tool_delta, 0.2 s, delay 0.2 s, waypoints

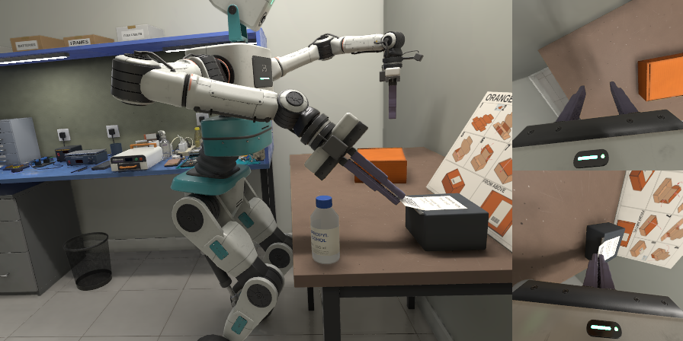R 241 217 620, 69 64 -33, 66 -75 -7, 3. L 492 142 1306, 0 100 0, -35 0 -94, 60. Base. Camera 303, -2 23 97, 100 8 0

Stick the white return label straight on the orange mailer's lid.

R502498504501501500497 L502500502500500500500 B500500501
